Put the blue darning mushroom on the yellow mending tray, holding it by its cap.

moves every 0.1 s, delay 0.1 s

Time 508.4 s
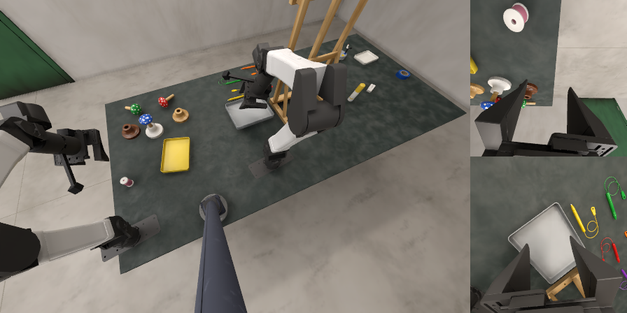C564 R505633383473593526505474596075 L372633308484590542402492480075

hold
L503497504501501500500
L507493510502503499500
L516486524505506499500
L526480540507509498500
L535480551508511498500
L537483553509511497500
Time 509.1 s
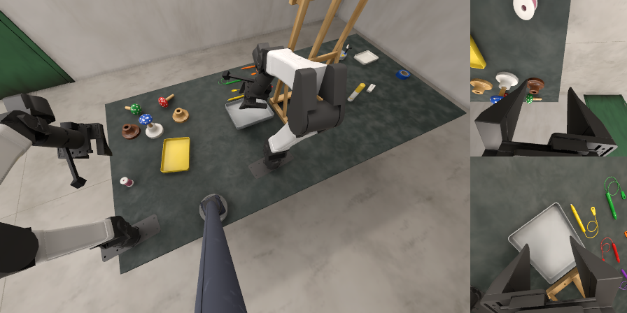C564 R505633383473593526505474596075 L379628318490587548401494488075

L540487554509512497500
L540492556509512497500
L539498557510513497500
L535502555510513497500
L527505544509512497500
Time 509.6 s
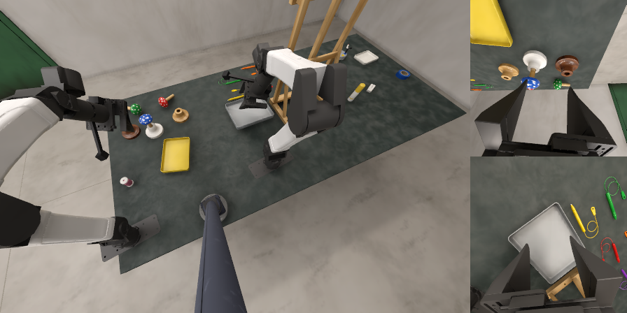C564 R505633383473593526505474596075 L397625343503580561400498508075

L519507533508510498500
L512506519505507498500
L507504510
L505504504
hold
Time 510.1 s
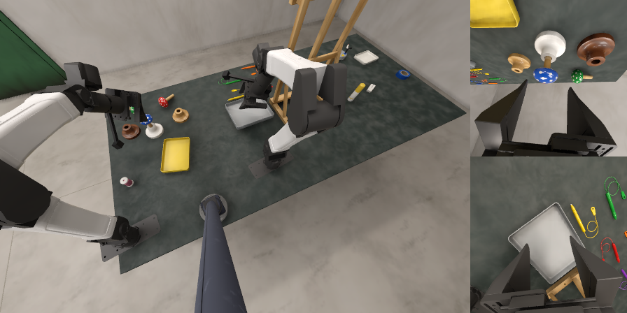C564 R505633383473593526505474596075 L402627353511574566401500517075

hold
L505507506
L508513512
L509520517
L509523519
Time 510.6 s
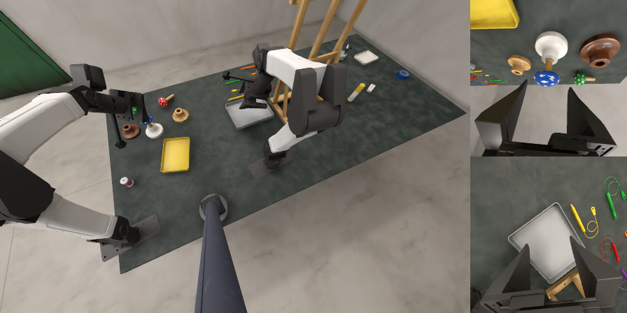C564 R505633383473593526505474596075 L404631356512574566402500518075

L506520518501501500500
L504514514
L502509510
hold
hold
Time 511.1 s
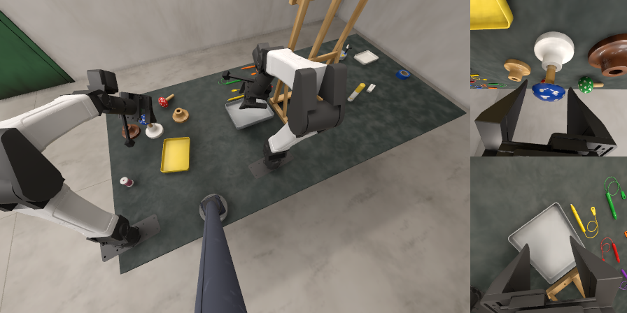C564 R505633383473593526505474596075 L405638360513575565402500519075

hold
L501500505501500500488
L501501506501500500472
hold
L501501505
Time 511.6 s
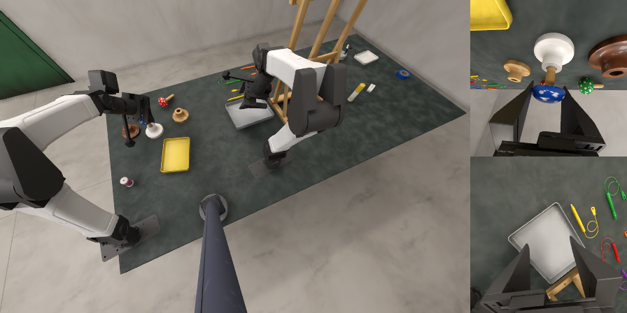C564 R505633383473593526505474596075 L405638361513574565402500519053

hold
L501499505
L501490503501499500490
L500478502
L499462503
L501450504502502502500
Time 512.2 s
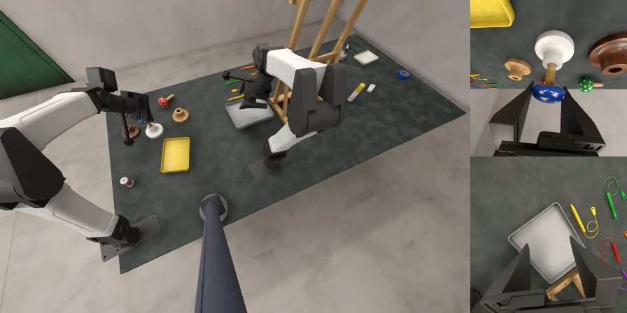C564 R505633383473593526505474596075 L405633360513576564402501519053

L509452496501509508500
L517464485499518515500
L523479477497526520500
L524487477497530523500
L521491478497532525500
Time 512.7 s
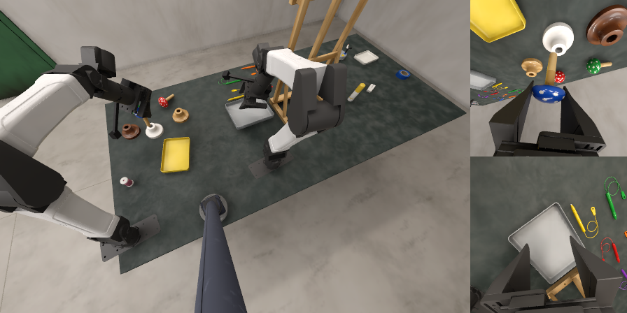C564 R505633383473593526505474596075 L413622354514582555415481549053

L520494479497532525500
L518497480497532525500
L517501479496532526500
L515506477495532526500
L513509476494532526500
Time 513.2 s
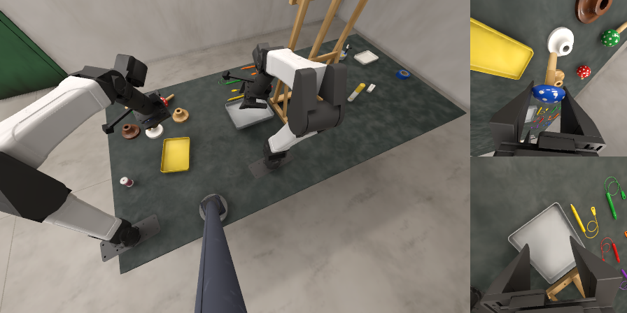C564 R505633383473593526505474596075 L423624345505590543466461585053

L512510477494532526500
L512510478494532526500
L512510479495531525500
L512511480495531525500
L512514481495532526500
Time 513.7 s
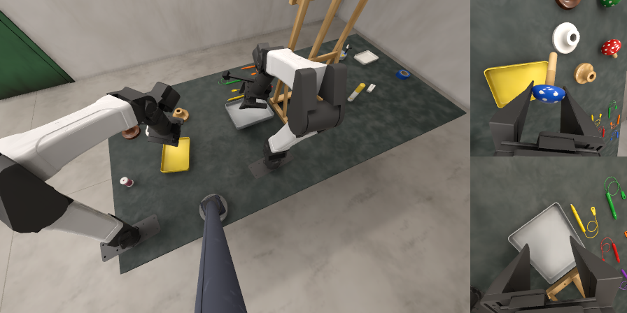C564 R505633383473593526505474596075 L430631335487593535529470591053

L512516483495532525500
L512518485496530523500
L512518487498527520500
L509517491499521516500
L506514495500514511500
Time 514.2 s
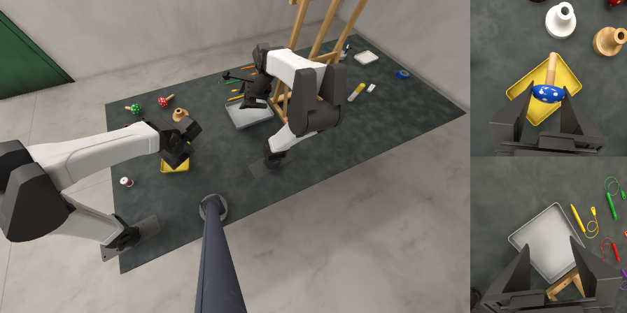C564 R505633383473593526505474596075 L436641327471588537574496568053

L503508499501508506500
hold
hold
L500501501500501502500
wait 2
L504505497502501502500
L506511493503501502500
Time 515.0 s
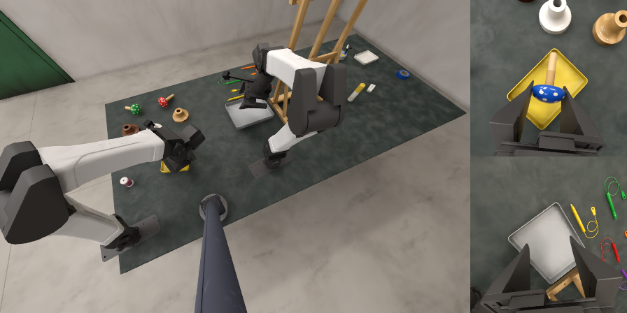C564 R505633383473593526505474596075 L436643326470587539577499563053

L506519491505501502500
L504524493507501502500
L502524496506500501500
L501520499504500501500
L501514502
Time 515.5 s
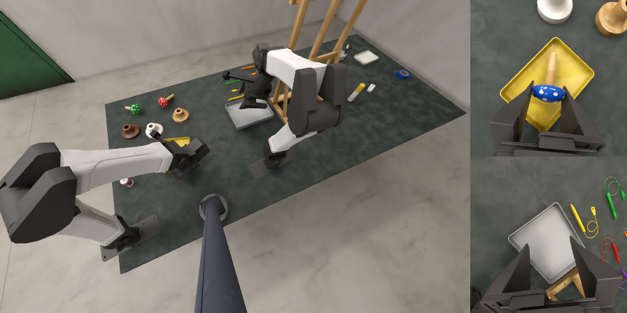C564 R505633383473593526505474596075 L439652323470584545578495562053

L501512500
L500511498
hold
hold
L500507496497500500510
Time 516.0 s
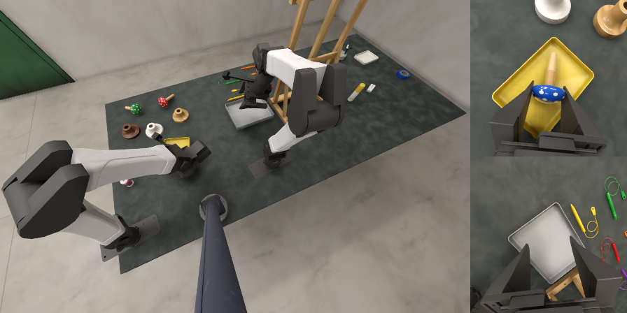C564 R505633383473593526505474596075 L439653325469582548578493562053

L500505498497500500522
L500504498
L501501498
L502491499
L502476500499500499500
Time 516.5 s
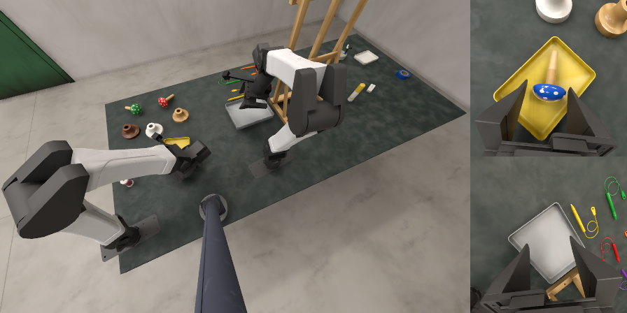C564 R505633383473593526505474596075 L438652324468582546578495562075

L504459497502501497500
L503447493506500495500
L502444485509500494500
L499448480511500494500
L495459479511500494500
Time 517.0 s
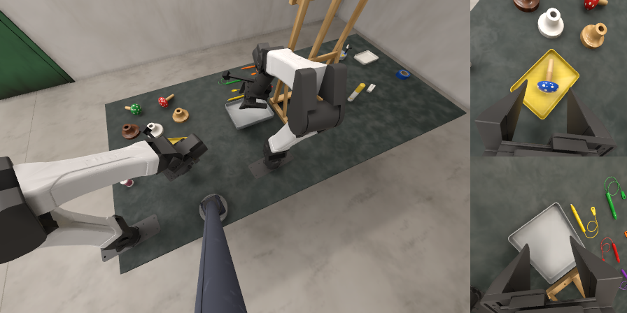C564 R505633383473593526505474596075 L439631319473580554578486561075

L493471481510500495500
L493486487
L495495493
hold
hold
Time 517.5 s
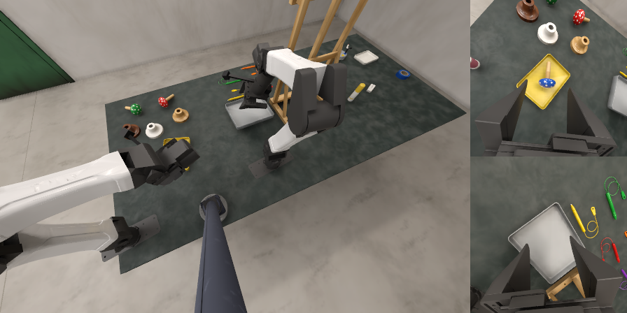C564 R505633383473593526505474596075 L438624315477576560577476559075

hold
hold
hold
hold
hold
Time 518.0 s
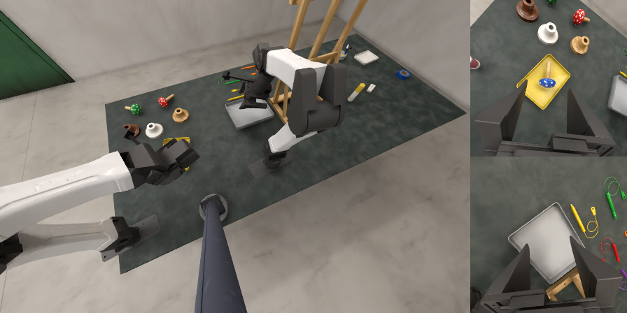C564 R505633383473593526505474596075 L438624315477576560577476559075

hold
hold
hold
hold
hold
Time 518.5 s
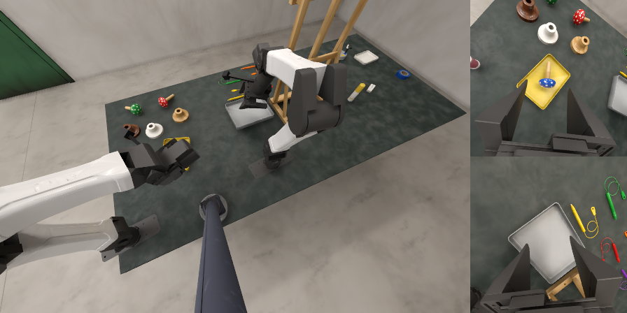C564 R505633383473593526505474596075 L438624315477576560577476559075

done
